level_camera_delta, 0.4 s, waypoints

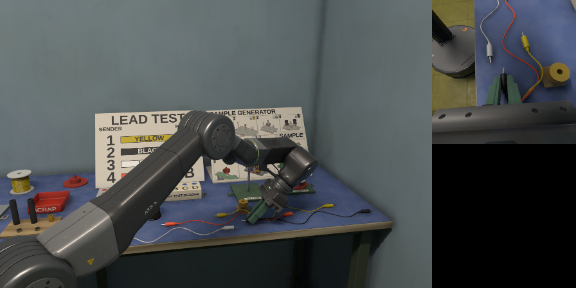R 109 513 926, -65 76 -6, -11 -1 99, 11. Base. Camera 535, 0 29 96, 100 0 0

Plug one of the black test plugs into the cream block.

R512403507532475476489 B500500500
